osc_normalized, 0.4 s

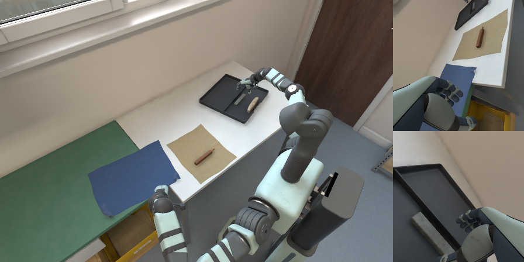R 561 -591 860, 1 0 -100, 100 5 1, 66, tips 13 0 104, 18 79 106, 3 79 105, -10 79 102. L 429 291 910, 0 0 -100, -71 70 0, 40, tips 13 -13 105, 17 -66 105, 3 -66 106, -11 -66 102. Base. Camera 44 553 1875, 41 -51 -76, -79 -62 -1

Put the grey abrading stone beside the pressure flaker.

[-0.075, 0.046, -0.277, -0.001, -0.002, -0.014, -0.64, 0.000, 0.000, 0.000, 0.000, 0.000, 0.000, 0.000, 0.000, 0.000, 0.000, 0.000, 0.000, -0.001, -0.001, 0.001, 0.000, 0.000, 0.000, 0.00, 0.000, 0.000, 0.000, 0.000, 0.000, 0.000, 0.000, 0.000, 0.000, 0.000, 0.000, 0.000, 0.000, 0.000, 0.000]
